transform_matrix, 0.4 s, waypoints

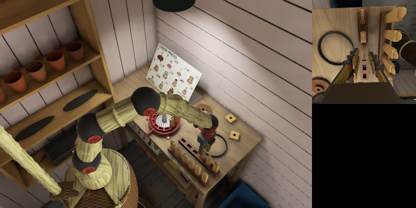R 154 -578 134, 0 1 -100, -58 82 1, 28. Base. Camera -498 -314 1442, 61 -2 -79, -9 -99 -5
matrix: -0.816 -0.578 0.001 0.154 -0.578 0.816 0.014 -0.578 -0.009 0.011 -1.000 0.134; gripper: 0.028
base: 0.000 0.000 0.000

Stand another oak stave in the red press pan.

matrix: -0.816 -0.578 0.001 0.154 -0.578 0.816 0.011 -0.578 -0.007 0.009 -1.000 0.119; gripper: 0.000
